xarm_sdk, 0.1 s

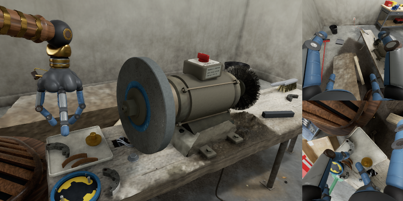R 249 -271 117, -19 -9 -98, 86 -50 -12, 34, tips 0 -27 179, 146 0 157, 0 27 179, -146 0 158. L 640 195 726, 66 -56 -50, -13 -74 66, 195, tips 0 110 179, 110 0 179, 0 -110 179, -110 0 179. Base. Camera -64 -854 494, 74 51 -44, 58 -81 2
right.set_servo_cartesian([248.7, -270.7, 117.3, -173.0, 9.6, 60.9])
right.set_gripper_position(148)
right.move_thumb(0.0, -26.8, 178.5)
right.move_index(146.3, 0.1, 157.2)
right.move_middle(0.0, 26.8, 178.8)
right.move_ring(-145.7, 0.3, 157.8)
left.set_servo_cartesian([640.4, 195.4, 726.4, 126.9, -34.3, 26.8])
left.set_gripper_position(850)
left.move_thumb(0.0, 109.7, 178.9)
left.move_index(109.8, 0.0, 178.8)
left.move_middle(0.0, -109.8, 178.8)
left.move_ring(-109.8, 0.0, 178.8)
base.move(0.0, 0.0, 0.0)

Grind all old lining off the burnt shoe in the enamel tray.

right.set_servo_cartesian([244.2, -269.4, 110.9, -178.6, 1.3, 74.4])
right.set_gripper_position(139)
right.move_thumb(0.0, -25.9, 178.6)
right.move_index(145.5, 0.1, 157.7)
right.move_middle(0.0, 25.6, 178.8)
right.move_ring(-146.3, 0.3, 157.8)
left.set_servo_cartesian([640.5, 195.4, 726.4, 126.9, -34.3, 26.8])
